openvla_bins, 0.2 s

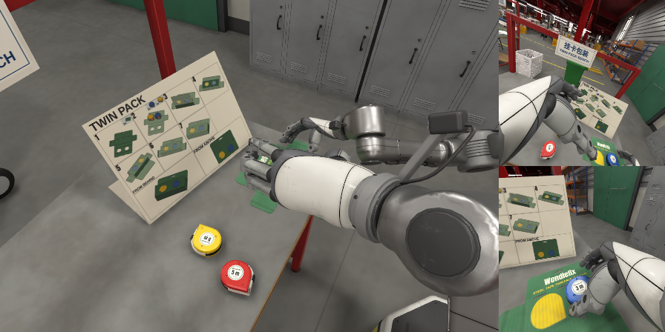R 126 -46 982, -56 69 46, -37 -70 61, 83, tips 11 1 134, 25 98 136, 7 103 136, -11 102 131. L 67 -18 458, 5 -25 97, 100 7 -3, 104, tips 9 10 133, 25 -112 135, 6 -113 135, -11 -113 131. Base. Camera 1618, 0 -66 -75

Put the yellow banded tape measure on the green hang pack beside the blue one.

141 120 113 137 122 121 243 128 124 128 128 132 128 128 132 128 128 132 128 115 144 156 121 115 108 255 128 128 128 128 128 128 128 128 128 128 128 128 128 128 128
